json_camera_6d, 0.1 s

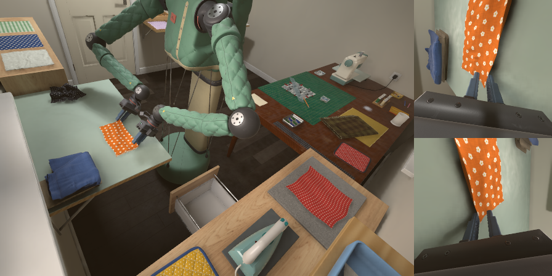R -513 -109 1215, -67 74 9, -41 -27 -87, 19. L -380 22 1111, -67 74 9, 42 27 87, 18. Base. Camera 1663, 16 -71 -69
{"right": {"position": [-0.513, -0.109, 1.215], "rotation": [0.620, 0.616, -0.486, -0.415, -0.269, -0.869], "gripper": 0.019}, "left": {"position": [-0.380, 0.022, 1.111], "rotation": [-0.615, -0.616, 0.492, 0.423, 0.269, 0.865], "gripper": 0.018}, "base": [0.000, 0.000, 0.000]}

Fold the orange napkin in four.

{"right": {"position": [-0.512, -0.109, 1.216], "rotation": [0.619, 0.616, -0.487, -0.415, -0.270, -0.869], "gripper": 0.019}, "left": {"position": [-0.380, 0.022, 1.111], "rotation": [-0.615, -0.616, 0.492, 0.423, 0.270, 0.865], "gripper": 0.019}, "base": [0.000, 0.000, 0.000]}
